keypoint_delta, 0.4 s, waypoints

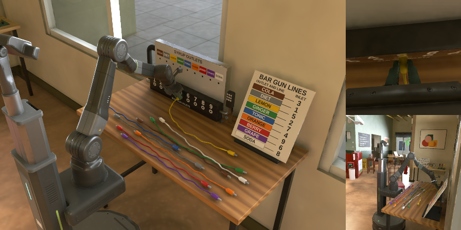R 27 1001 1675, 35 86 36, 71 0 -70, 16. Base. Camera 1061, 0 56 83, 100 0 0

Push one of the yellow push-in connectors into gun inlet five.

R501500500493500508508500492 B500500500
